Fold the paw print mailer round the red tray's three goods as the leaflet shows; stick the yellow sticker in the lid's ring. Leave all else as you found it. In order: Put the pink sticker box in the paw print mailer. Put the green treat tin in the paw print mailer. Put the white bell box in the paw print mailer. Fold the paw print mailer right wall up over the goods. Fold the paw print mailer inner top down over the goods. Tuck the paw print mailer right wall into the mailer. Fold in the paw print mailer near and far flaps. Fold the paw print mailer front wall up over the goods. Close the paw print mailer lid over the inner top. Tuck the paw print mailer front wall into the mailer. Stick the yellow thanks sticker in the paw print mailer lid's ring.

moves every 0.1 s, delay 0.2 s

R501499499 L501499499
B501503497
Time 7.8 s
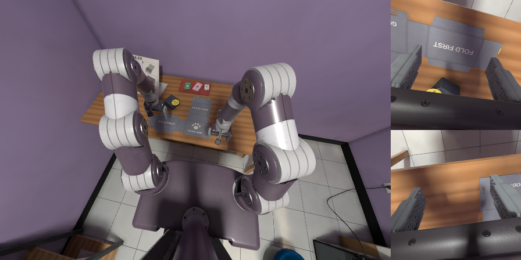C562 R533675329500600500401500514094e539552304 L442669365500600500401500514094e449556324

B505509488
B509518475
R498500501 B514527462
B519534452
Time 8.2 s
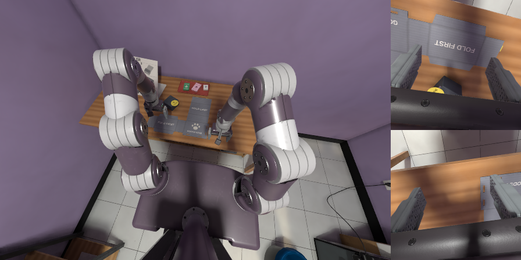C562 R532675329500600500401500514094e538553305 L442668365500600501401500514094e448556325

B523541443
B526546435
B529551428
B530553424
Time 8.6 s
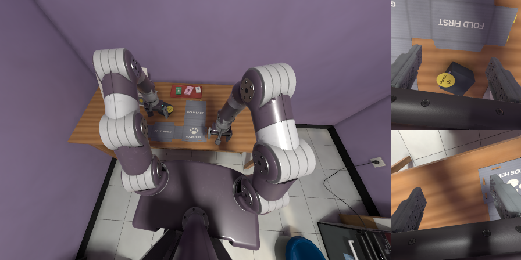C562 R533675329500600500401500514094e539553304 L442669365500600501401500514094e449556324

B530553424
B531553424
B530552426
B527548432
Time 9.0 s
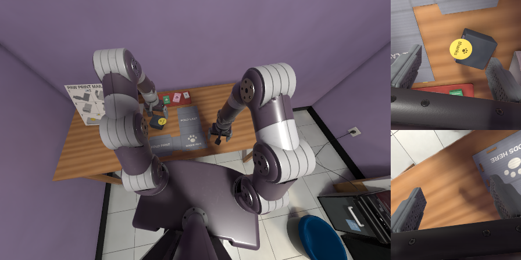C562 R533675329500600500401500514094e541553303 L443669365500600500401500514094e450556321

B524543439
B521537448
B516530457
B511522469
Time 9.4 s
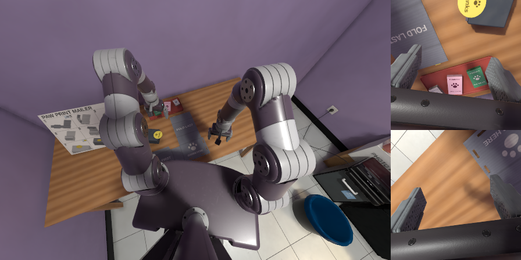C562 R533675328500600500401500514094e541552303 L443669365500600500401500514094e451556321

B507513482
hold
hold
hold
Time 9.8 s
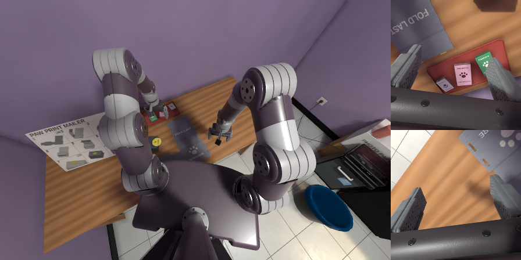C562 R533675328500600500401500514094e540552303 L443669364500600500401500514094e450556323

hold
hold
R520506495 L496515518505495500494
R541513490 L493529535510491500489
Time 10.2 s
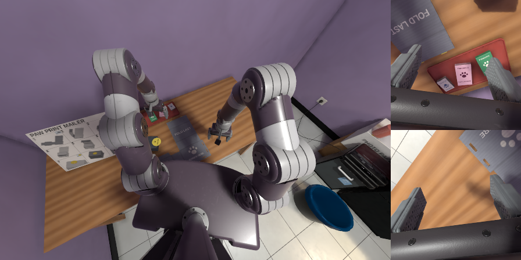C562 R533675329500600500401500514094e539552304 L442669365500600500401500514094e449556324

R549516488 L492535542511489501500
R549516487 L492534542512489501494
R548516487 L491534542513489500500
R545514487 L490534541513489500495
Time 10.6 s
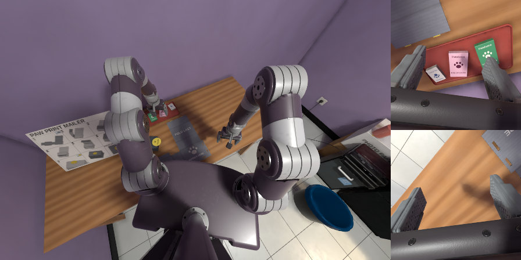C562 R551681325499600500401499514094e552556307 L439683382498599514400498499077e447570333

R529508491 L490534542513489501500
L491531539512490501500
L494519524509494500500
hold
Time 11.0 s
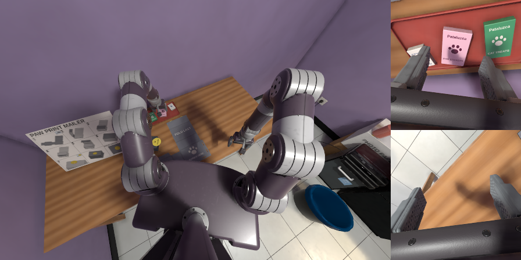C562 R563686321500600500401500514094e561559309 L434697400494595530401499483072e445588341

L500499500
hold
hold
hold
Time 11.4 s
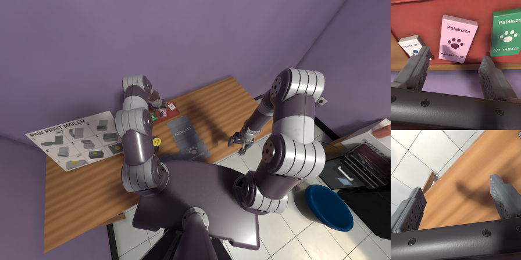C562 R564685321500600500401500514094e562559309 L434699402494594534402500481072e445590341

L498518509
L497535517
L498537514500501500500
L500527505
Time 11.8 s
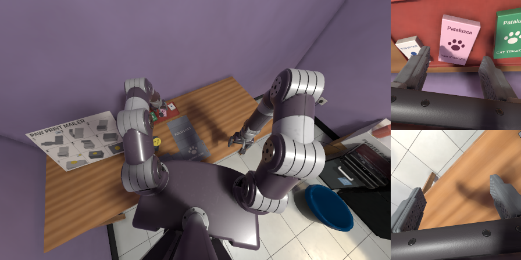C562 R564685322500600500401500514094e561559309 L433705405494594533402500481072e444594343

L500513500
L500503499
hold
L501500499500500500460
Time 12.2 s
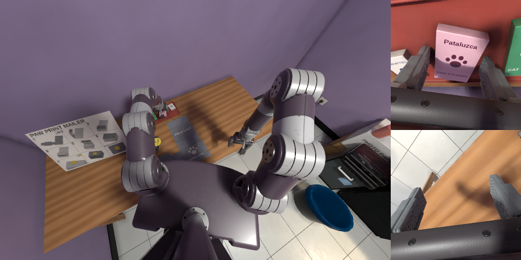C562 R564685321500600500401500514094e561559309 L433714408494594534402500482072e444607344

L501500499500500500460
L501500499500500500460
L500500499500500500490
L500496499500500500490
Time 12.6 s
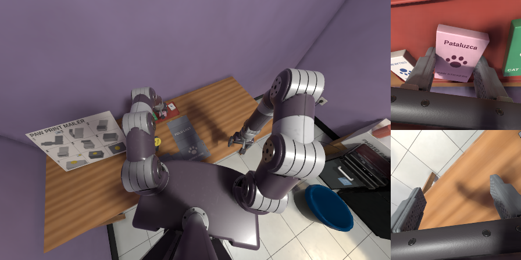C562 R564685321500600500401500514094e562559309 L433714408494594534402500482055e444607344

L501478498500500500490
L502459496
L509459487500498499500
L517471476500497498500
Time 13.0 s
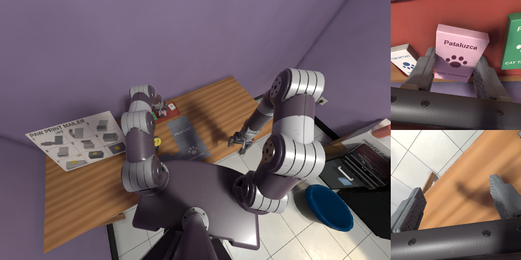C562 R564685321500600500401500514094e562559308 L433708407494594534402500482055e445604344

L525486465500497497500
L530494458499496496500
L532498454499495496500
L533499453499495496500
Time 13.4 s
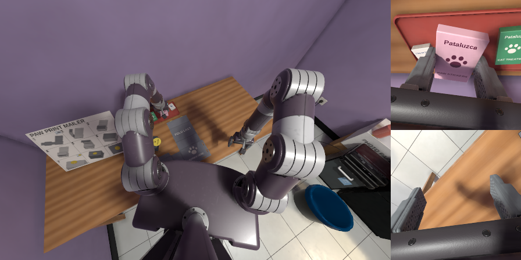C562 R564685321500600500401500514094e562559309 L441699396495594534402503478055e448587340

L533499454499496496500
L533498454498496495500
L533498454498496495500
L533499453498496495500
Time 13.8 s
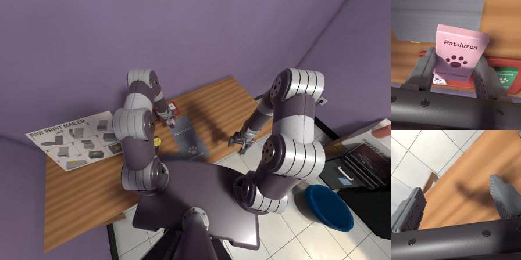C562 R564685322500600500401500514094e561559309 L455699376499594533405509471055e455579336

L532499453498496498500
L531499453498495501500
L530499453498495505500
L528499455500496508500
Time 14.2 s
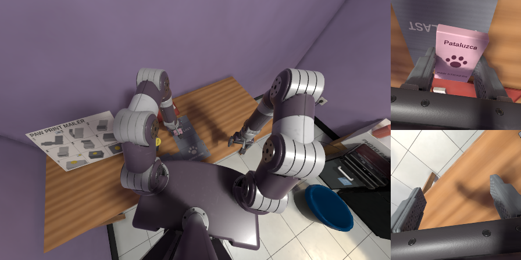C562 R564685322500600500401500514094e562559309 L469699357500595531407512465055e466576332

L527499455501496509500
L527499454501496508500
L528499455501496504500
L528502457500496501500
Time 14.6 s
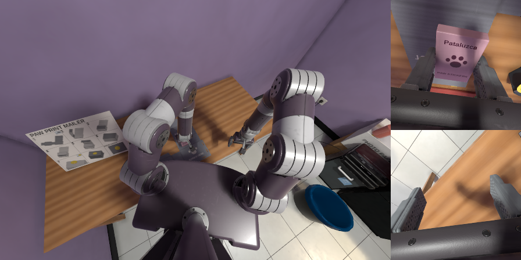C562 R563685322500600500401500514094e561559309 L483699335486594531410501457055e494576320

L521515468500497500500
L513528481
L505522491
hold
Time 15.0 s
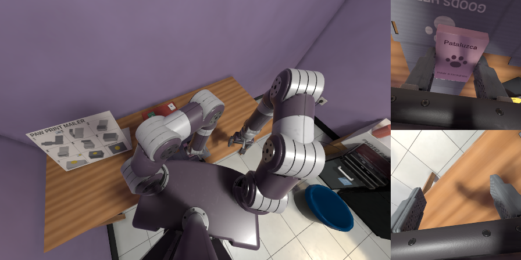C562 R563685322500600500401500514094e561559309 L493705321483594531412499453055e510583309

hold
hold
hold
hold
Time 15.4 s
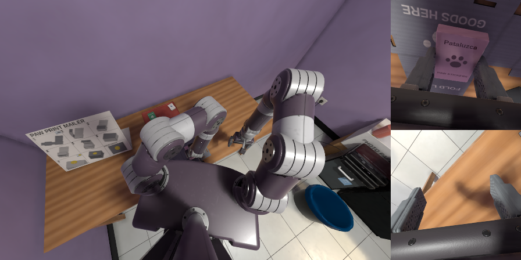C562 R563685322500600500401500514094e561559309 L493707320484594530411500454055e511585308

L503517501500499500500
L505531502500498500514
L503523501500499500509
hold
L498501498500500499500
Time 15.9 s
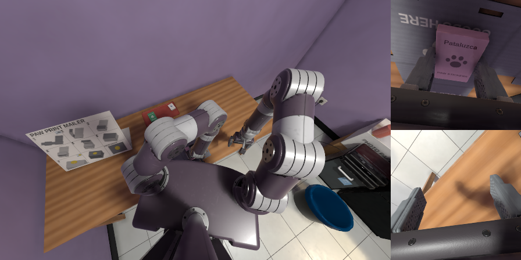C562 R563685322500600500401500514094e561559309 L495715321483594530412499452069e513593309

L498497498
L499480499
Re500500499 L498462501e495462500
L491462507
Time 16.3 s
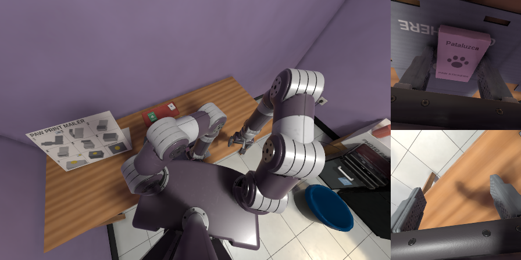C562 R563686322500600500401500514094e561559309 L495714321484594530412500452064e512590309

L482473515500499501500
L472485524
L465494530500499500500
L462498533500498500500
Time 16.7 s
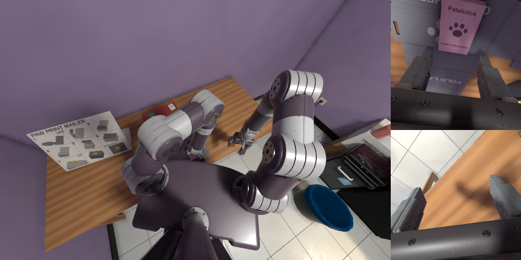C562 R563686322500600500401500514094e561560309 L491702325484594530412500452064e506580312

L462499533500498500503
L463499532500499496500
L465499532500499492500
L465499533500498491500
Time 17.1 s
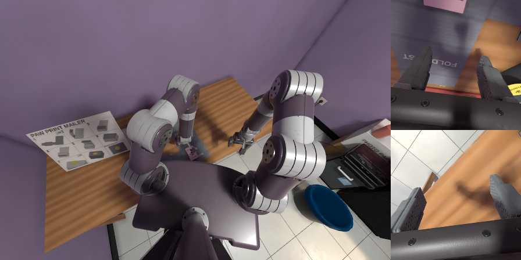C562 R563686322500600500401500514094e561560309 L474701340484595529413501450067e482577328

L465499533501498492500
L464499534502499494500
L463499533502499496500
L463498533502499500500
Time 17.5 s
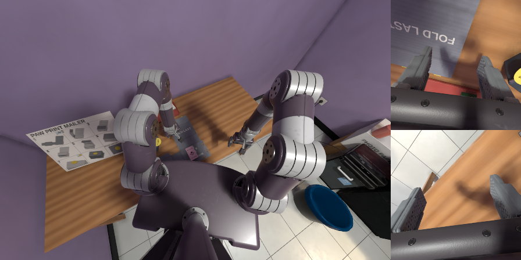C562 R564686322500600500401500514094e561560309 L460700353495596528415511449067e463577332

L462498533502498503500
L463499534
L463499534501499503500
L463499533501499503500
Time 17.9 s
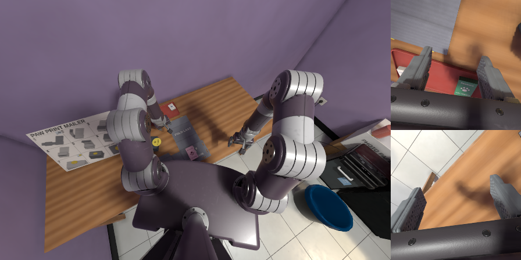C562 R564686322500600500401500514094e562560309 L444700367496595531416513448067e449578334

L464498533501499503500
L463499533501499503500
L465499530500499503500
L476498519500499502500
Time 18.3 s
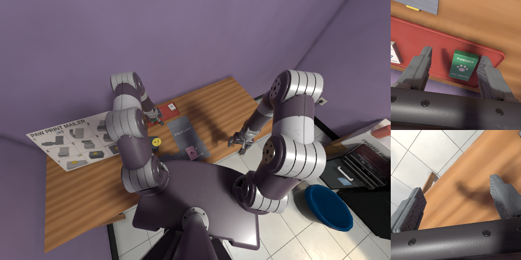C562 R564686322500600500401500514094e562560308 L426700384491595531416510447067e438585337

hold
hold
hold
hold
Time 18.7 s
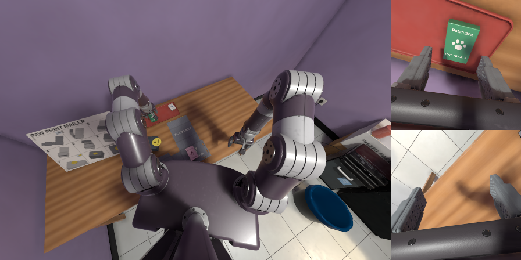C562 R564686321500600500401500514094e562560308 L417700390489595530416508446067e436587337

hold
hold
hold
hold
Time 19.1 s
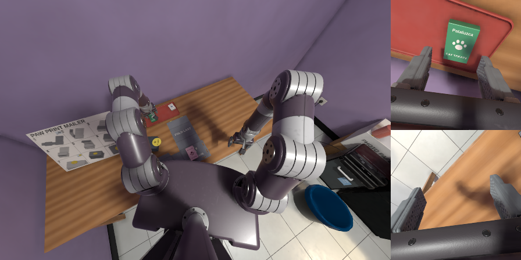C562 R564686321500600500401500514094e562560308 L417700390489595531416508446067e435587337

L495517508500500501500
L490535515500500502500
L492537511500501502500
L496527504
L499513500501500501500
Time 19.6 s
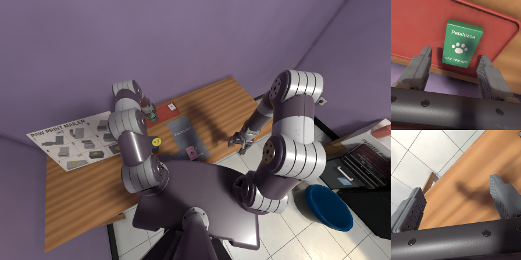C562 R564686322500600500401500514094e562560309 L415710394487595530416506446067e434600340

hold
R501500499
L501500499500500500460
L501500499500500500460
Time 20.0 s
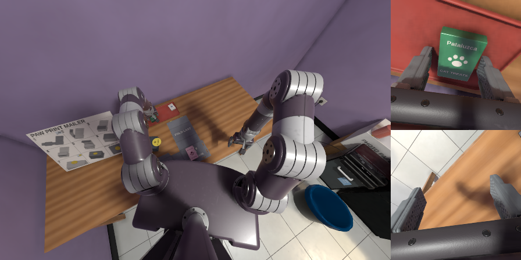C562 R564686322500600500401500514094e561560309 L414715395486594531416505446067e434604340

L500500499500500500460
L500500499500500500490
L501496499500500500490
L502478498500500500490
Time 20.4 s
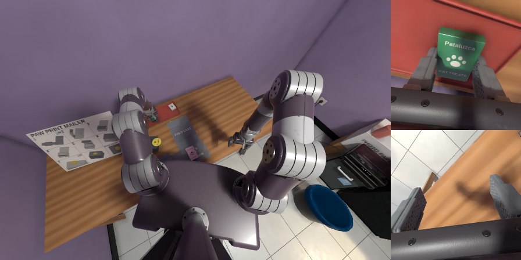C562 R564686322500600500401500514094e562560309 L414715395486594530416505446051e434604340

L504460497501500499500
L514463487501500498500
L525476477501500496500
L534488470500501496500
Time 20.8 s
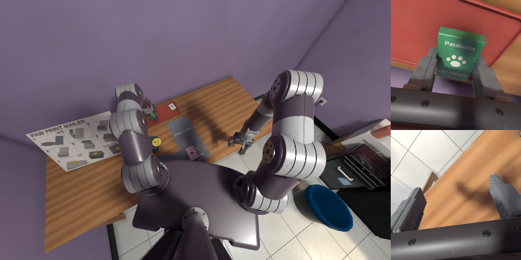C562 R564686321500600500401500514094e562560308 L416704394487594532416507446051e436591338

L539495465
L541499462499501498500
L542499461499501497500
L542498462499502497500
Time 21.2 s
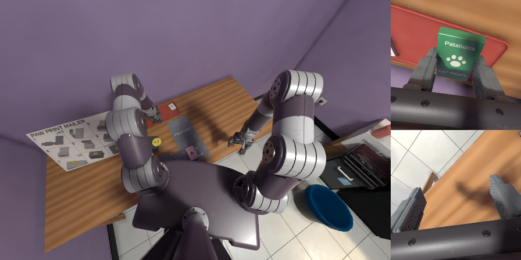C562 R564686322500600500401500514094e562560309 L428700383492594532416511447051e440584336

L542498462499502497500
L541499462499501497500
L541499462498501497500
L540499462498501501500
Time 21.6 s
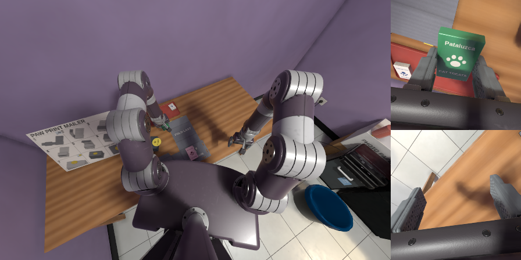C562 R564686322500600500401500514094e562560309 L448700365496595531415513449051e453578333

L538499462498501506500
L537499461499502510500
L536499462500502510500
L536499463501501507500
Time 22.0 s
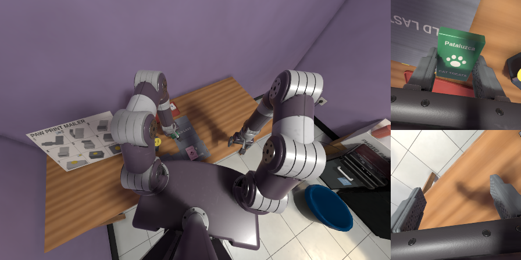C562 R564686322500600500401500514094e562560309 L463700351493595529414510449051e467577330

L537499463501501504500
L538499463
L537501464500501500500
L532509469
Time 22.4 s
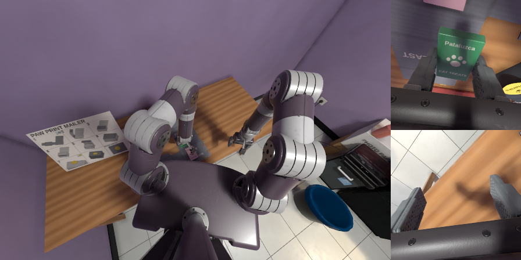C562 R564686322500600500401500514094e561560309 L479700335483594530413500451051e492578321

L525516477499501499500
L514513488499501499500
hold
L500500499
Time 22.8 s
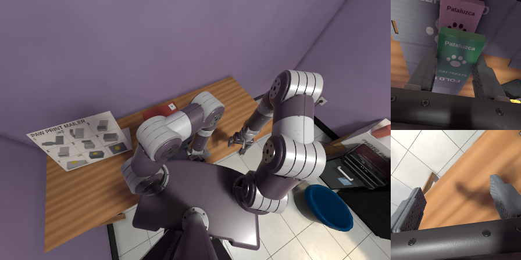C562 R563686322500600500401500514094e561560309 L493704322483594531413500451051e509582309

hold
L500502499
L500514500
L501526500500500500515
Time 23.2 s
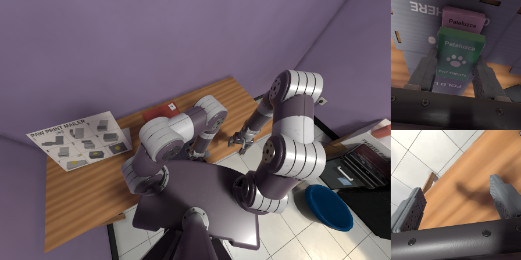C562 R564686322500600500401500514094e561560309 L495705321483594530412500452051e511583307

L501519500500500499509
L500506500500500499500
hold
L499496499
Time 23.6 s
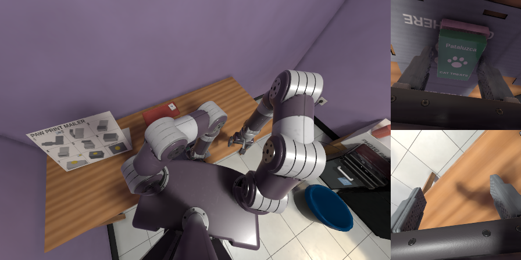C562 R563686322500600500401500514094e561560309 L495713321483594530412500452060e512591308

L499479502
L497463507
L491469519500499500500
L485483533500498500500
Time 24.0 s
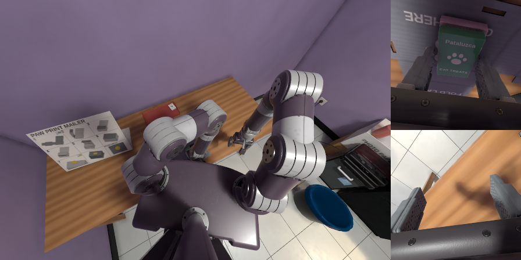C562 R563686322500600500401500514094e561560309 L495709321484594530412500452060e511587309

L483494542498497495500
L482499545496497490500
L483500547495498485500
L483499547496498484500e443499522
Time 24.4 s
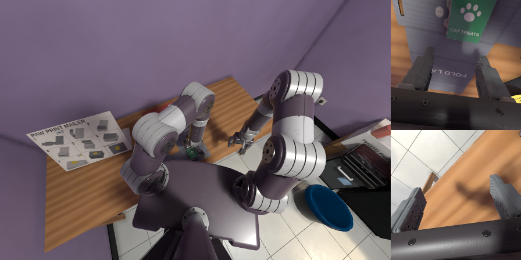C562 R563686322500600500401500514094e561560309 L490701334486595528413502450060e498577318

L480497548499497489500
L479498548501497495500
L479498550502498499500
L479499549502498501500
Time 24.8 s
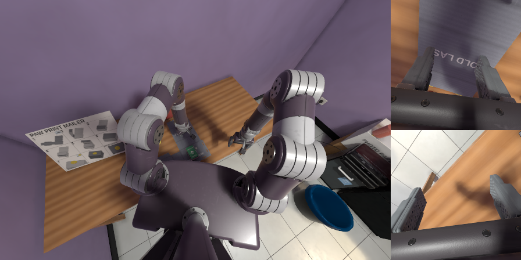C562 R564685322500600500401500514094e562559308 L481699358505597523418517446060e473577330

L479499549502498501500
L479499549503498501500
L478499549503498501500
L478499548502498502497
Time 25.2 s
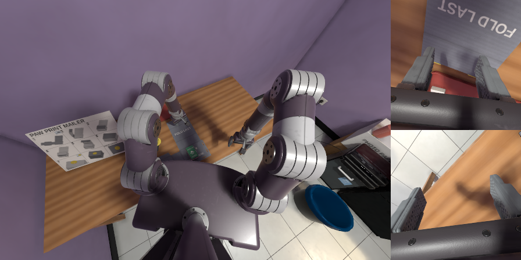C562 R564685322500600500401500514094e561559308 L471699379503597525419517443060e465582336

L478499549501499507500
L478499549502499512500
L476499550502498515500
L478499546502498514500
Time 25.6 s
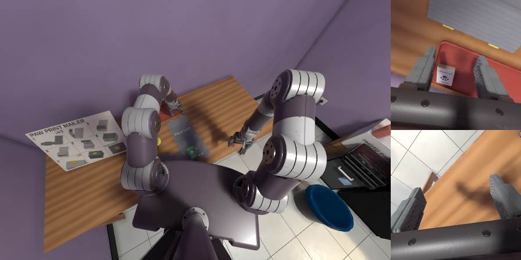C562 R564685322500600500401500514094e561559308 L462699398498597526420514442057e462589341

L487499529501499509500
L498499510501500504500
hold
hold
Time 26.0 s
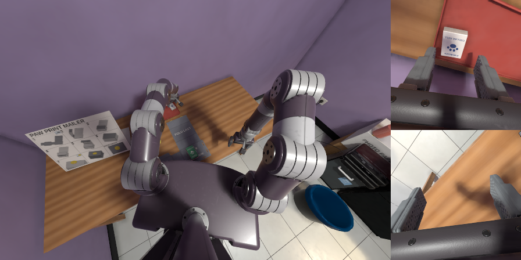C562 R564685321500600500401500514094e561559307 L452699416480594526421500439057e462603345

hold
hold
L495518508501500500500
L490535515501499500500
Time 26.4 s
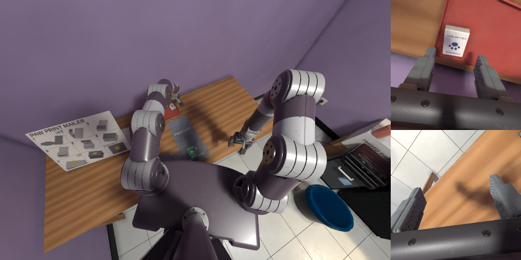C562 R564685321500600500401500514094e561559308 L453699416479594527420500440057e462603345

L492537510
L497527504
L500514500
hold
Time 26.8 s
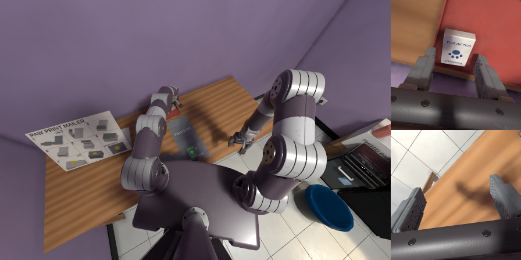C562 R564685321500600500401500514094e562559307 L450711420479594527421500439057e461623345

L501505497500500501460
L501505497499500501460
L500505496499501500460
L499505496499501500490
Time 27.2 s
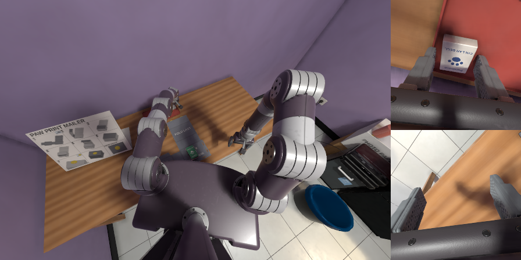C562 R564685322500600500401500514094e561559308 L450712422479593529421501439041e461624346

L499493495498500501490
L500472495498500501490
L504459492
L510465478500501499500
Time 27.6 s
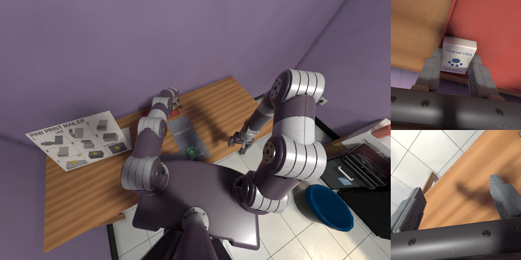C562 R564685321500600500401500514094e561559308 L450710420479594528421500439040e461617346

L516479465499501495500
L522490455499501489500
L524497450499502486500
L525499449498503486500
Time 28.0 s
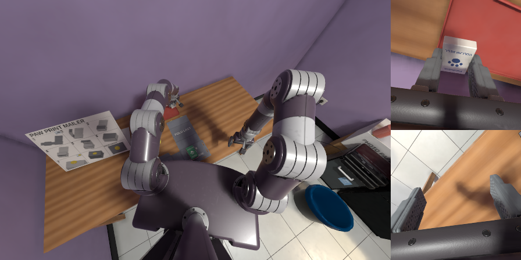C562 R564685321500600500401500514094e561559308 L454699413482594529420503440040e462600344

L524499449498502490500
L522498449498502495500
L522498448498502497500
Re500500499 L523499448498502498500e515483492
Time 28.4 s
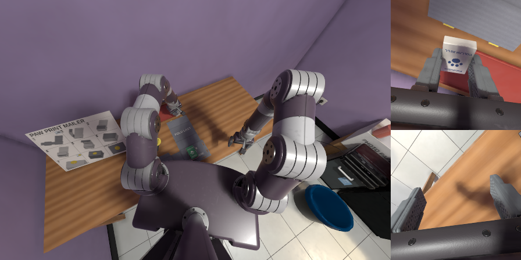C562 R564685321500600500401500514094e561559308 L466698389501596528420517443040e464583336

L523500448497503499500
L523500448497503499500
L523499448498503500500
L522499448499502503500
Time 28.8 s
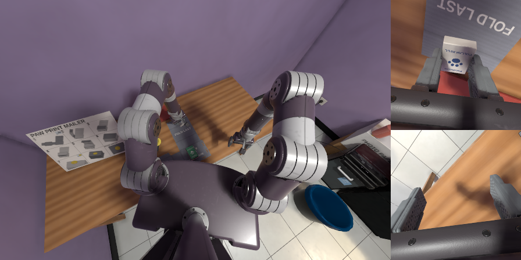C562 R564686322500600500401500514094e561560308 L474699371504596526418518445040e468578334

L520499449500502508500
L518499450502503514500
L516498451504503515500
L516498451504503513500
